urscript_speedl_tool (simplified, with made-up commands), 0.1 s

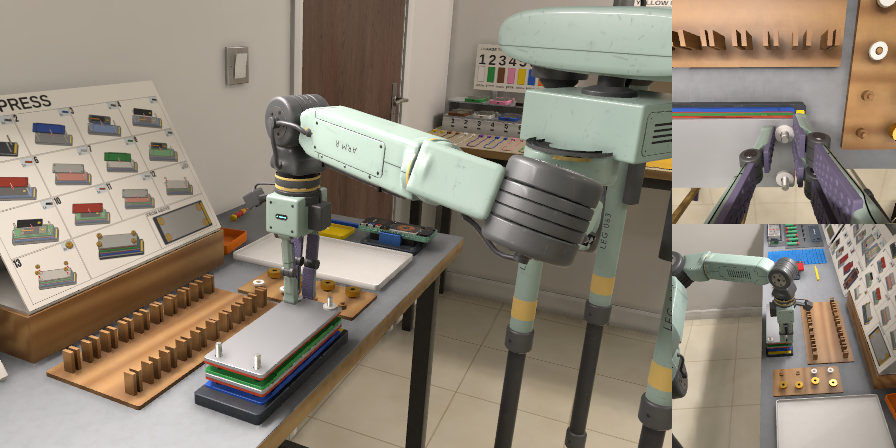R -46 378 860, 0 100 0, 46 0 89, 18. Base. Camera 1306, 1 31 95, 100 -3 0

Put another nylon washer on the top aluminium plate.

speedl(in_tool([0.000, 0.000, 0.000, 0.00, 0.00, 0.00]), a=5)
rq_move(195)
set_base([0.000, 0.000, 0.00])
